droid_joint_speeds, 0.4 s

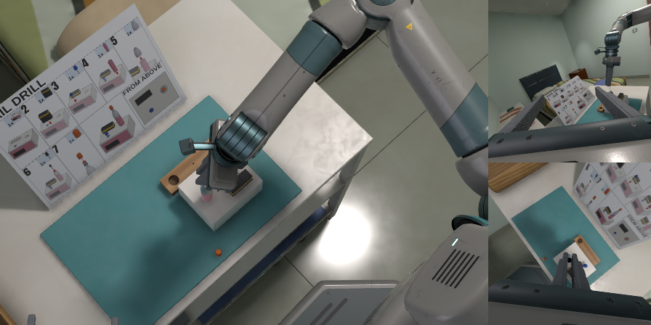R joints 102 18 -106 113 -100 63 57, 559 42 235, 23 21 -95, 67 -75 0, 10. L joints 3 33 47 122 105 -81 134, 489 414 388, 70 -71 -7, -70 -68 -21, 128. Torso joints 720. Camera 178 327 1721, 22 -23 -95, -72 -70 1

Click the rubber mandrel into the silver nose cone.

[-0.03, 0.02, -0.01, 0.02, -0.07, -0.03, 0.04, 1.00, 0.00, 0.00, 0.00, 0.00, 0.00, 0.00, 0.00, 0.00, 0.000]
